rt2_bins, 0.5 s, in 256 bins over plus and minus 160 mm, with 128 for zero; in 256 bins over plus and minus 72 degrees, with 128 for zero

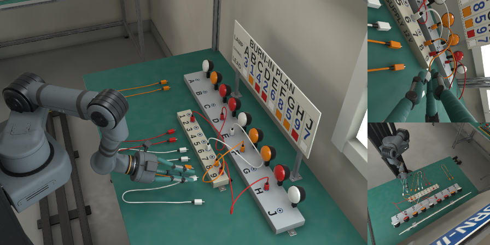R 468 -251 871, 73 -53 -43, 55 9 83, 17. Base. Camera -146 -888 1945, 50 54 -68, 72 -69 -2

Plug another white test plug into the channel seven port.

0 141 148 161 98 176 178 239 128 128 128
